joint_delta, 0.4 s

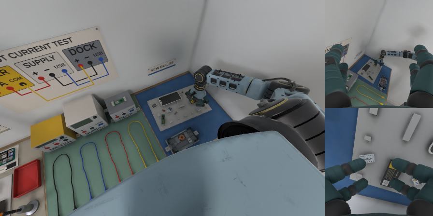R joints 14 63 -38 90 65 -76 4, 381 -412 59, -11 1 -99, 97 22 -10, 35, tips 19 -25 110, 19 25 110, -19 25 110, -19 -25 110. L joints 42 52 18 93 -51 94 -99, 427 312 652, 25 -96 -7, -88 -26 40, 112, tips 19 66 131, 19 -66 131, -19 -66 131, -19 66 131. Torso joints 899. Base. Head -28 60. Camera 112 -32 720, 44 -24 -87, -48 -88 0

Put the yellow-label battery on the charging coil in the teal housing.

R518443521362470574570499t500500500i500501500m500500500r500500500 L499500501501500500500500 B500500500
